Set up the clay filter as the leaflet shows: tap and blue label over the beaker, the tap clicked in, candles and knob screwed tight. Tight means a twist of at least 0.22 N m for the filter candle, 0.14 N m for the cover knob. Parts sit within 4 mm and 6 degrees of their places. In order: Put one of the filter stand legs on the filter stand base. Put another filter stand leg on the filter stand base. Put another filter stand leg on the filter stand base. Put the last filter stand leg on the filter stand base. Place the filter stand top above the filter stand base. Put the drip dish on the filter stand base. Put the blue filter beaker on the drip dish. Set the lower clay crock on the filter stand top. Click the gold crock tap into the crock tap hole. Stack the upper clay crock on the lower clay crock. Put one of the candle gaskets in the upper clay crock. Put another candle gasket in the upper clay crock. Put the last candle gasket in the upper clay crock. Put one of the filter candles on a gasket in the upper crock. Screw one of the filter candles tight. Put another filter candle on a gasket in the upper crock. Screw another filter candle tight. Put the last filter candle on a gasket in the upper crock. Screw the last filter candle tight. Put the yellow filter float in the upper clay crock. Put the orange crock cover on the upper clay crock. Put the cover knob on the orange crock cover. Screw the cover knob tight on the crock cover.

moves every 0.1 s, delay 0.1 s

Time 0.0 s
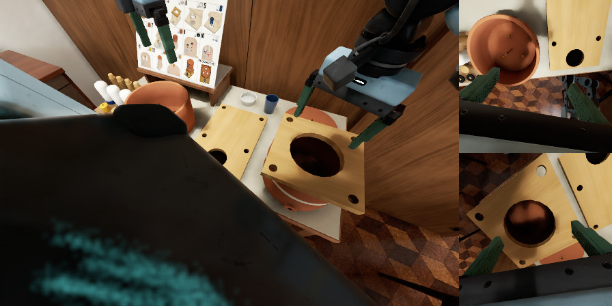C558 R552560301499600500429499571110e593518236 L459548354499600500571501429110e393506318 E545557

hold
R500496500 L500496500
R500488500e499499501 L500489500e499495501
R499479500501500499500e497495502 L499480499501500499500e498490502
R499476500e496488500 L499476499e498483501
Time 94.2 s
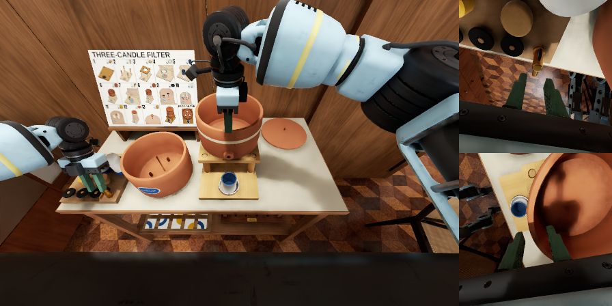C551 R503574333500600500502500600036e572529299 L390623307500591458600500499028e368554258 E500551

R500517497 L499518500500501500500
R500523496 L499524500
R500524497 L500525501
R500524498 L500522500
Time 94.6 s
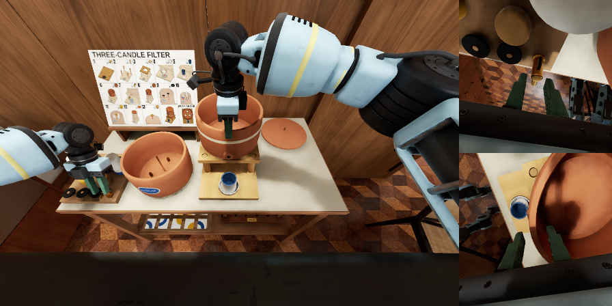C551 R503580332500600500502500600036e573532300 L389630307499591458600500498028e370556260 E500551

R501521500 L500516500500500500479
R501517500 L500508500
R500513500
R500507500
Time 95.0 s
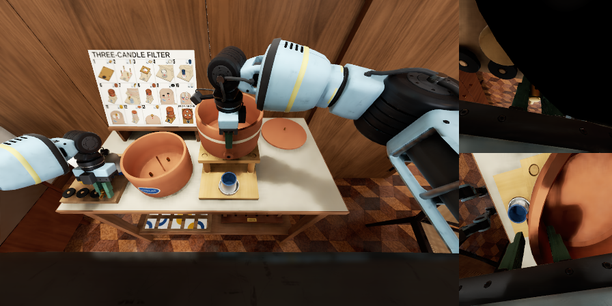C551 R503590331500600500502500600036e574538300 L389637307499590457600500498017e371559261 E500551

hold
hold
R500500500500500500464
hold
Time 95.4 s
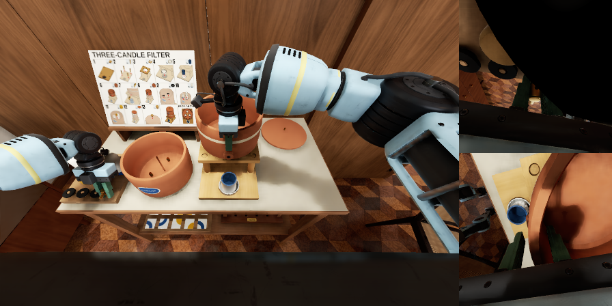C551 R503591331500600500502500600036e574538300 L389637307499591457600500498017e371559261 E500551

hold
hold
hold
hold
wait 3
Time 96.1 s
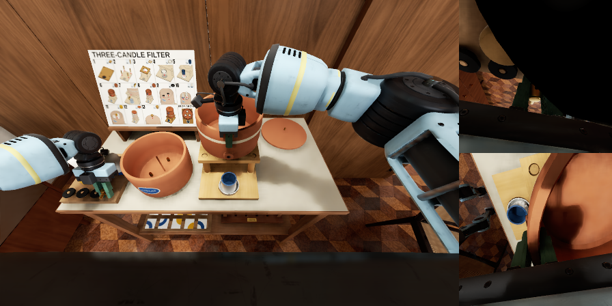C551 R504591331500600500501500600013e574538300 L389637307499590457600500498017e371559261 E500551

hold
L500497500
L500489500
L501478500501500500500
L504468500502500500500
L511461500504500500500e493483493
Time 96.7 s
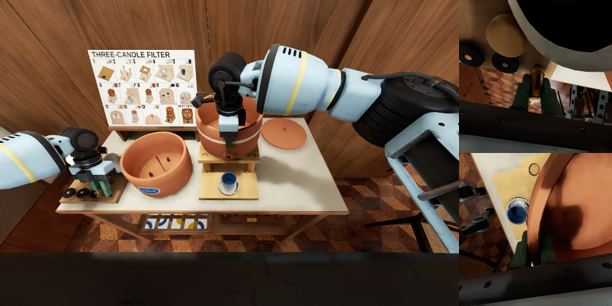C551 R504591331500600500501500600013e574538300 L390632307499591458600500498017e370557259 E500551

L519458501507500500500
L526458501510500500500
L531459501512500499500
L534463501513500499500
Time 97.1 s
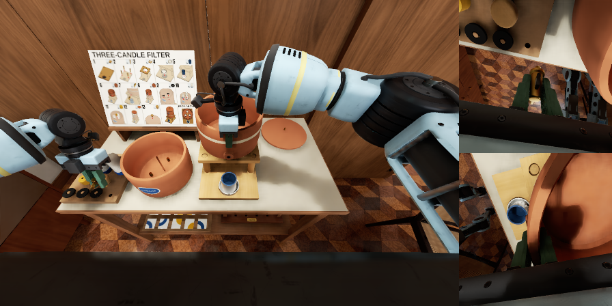C551 R504591331500600499501501600013e574538300 L398614307499595469600501498017e366551255 E500551

L536469502514500499500
L539479503515500499500
L542490503516500499500
L544497503517500499500e504498508
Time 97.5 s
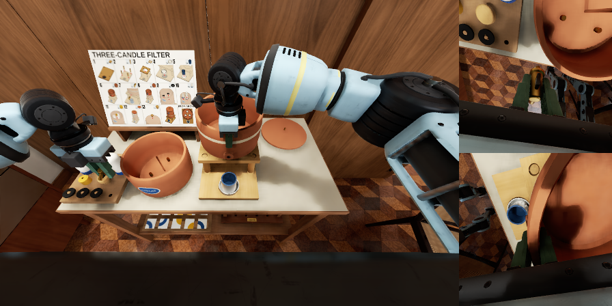C551 R504591331500600499501501600013e574538300 L416600309500600493600500498017e366548254 E500551

L545499502518500499500
L545500502518500499500
L546501503518500499500
L546500505518500499500
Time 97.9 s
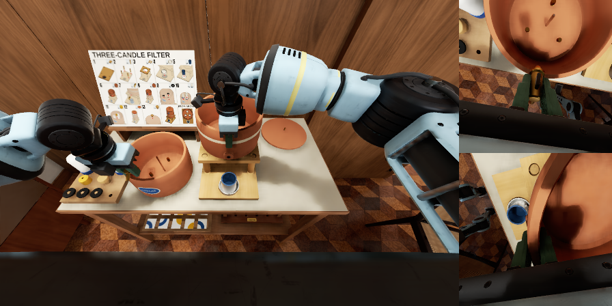C551 R504591331500600499501501600013e574538300 L433600310500598517600500498017e368548259 E500551

L546500505518500500500
L547500506518500500500e528511535
L547500507518500499500e534512536
L547499506518500499500e539515536
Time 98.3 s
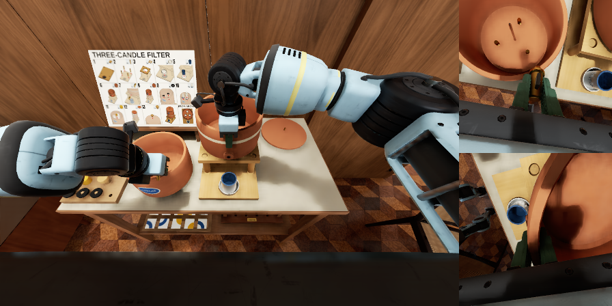C551 R504591331500600499501501600013e574538300 L454600312500590544600500498017e378553273 E500551

L547499504518500500500e545517535
L545498501519500500500e548517531
L544498498519500500500e550517527
L543498496518500499500e553516522
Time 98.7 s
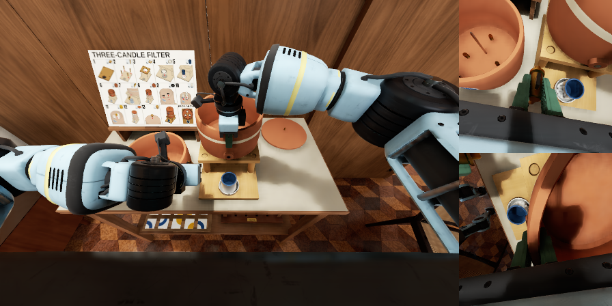C551 R503591331500600499501501600013e574538300 L475600314501574567600500498017e398560288 E500551

L542497497518500499500e554514518
L540498499517500500500e552512514
L537500503515500500500e546509509
L528502508512501500500e532504505
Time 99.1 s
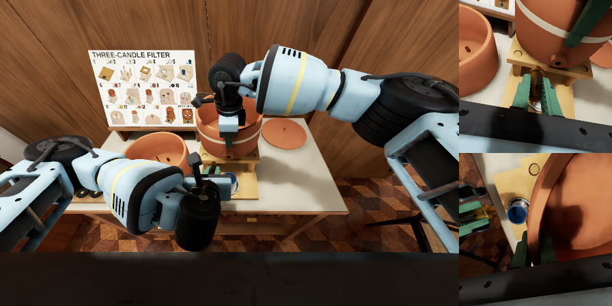C551 R504591331500600499501501600013e574538300 L493599313501553585600500498017e422566296 E500551

L516503512507501500500e515501502
L507503511503500500500e504500501
hold
hold
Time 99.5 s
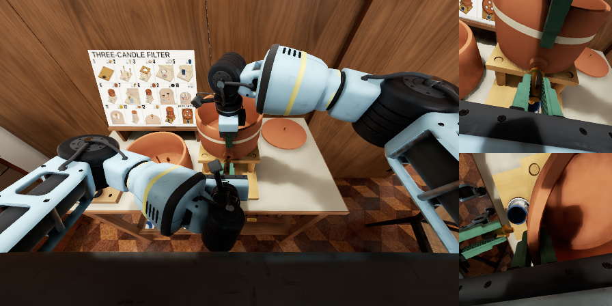C551 R504591331500600499501501600013e574538300 L502600317501542591600500498017e431568297 E500551

hold
L501504502
L501508504
L501511505
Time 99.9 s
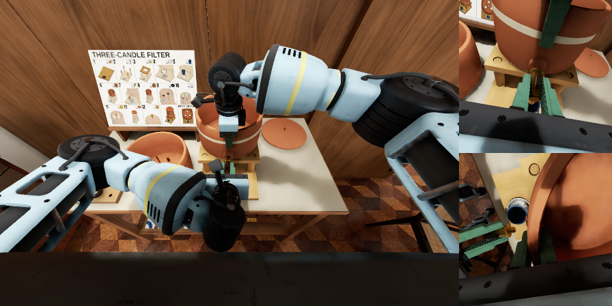C551 R504591331500600499501501600013e574538300 L502601318502542591600500498017e431568297 E500551

L501512507499501499500
L501509508
L501505509
L501502509e500496501
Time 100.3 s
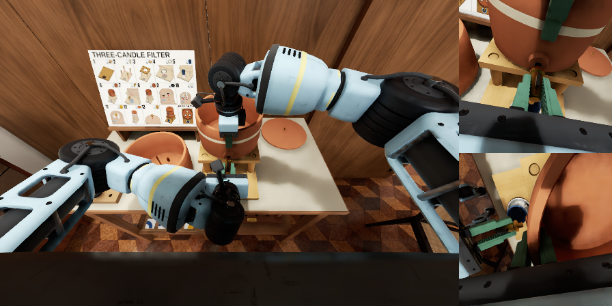C551 R504591331500600499501501600013e574538300 L503606321503543590600499497017e429570296 E500551

L500500508
L500499507
L500500507
hold
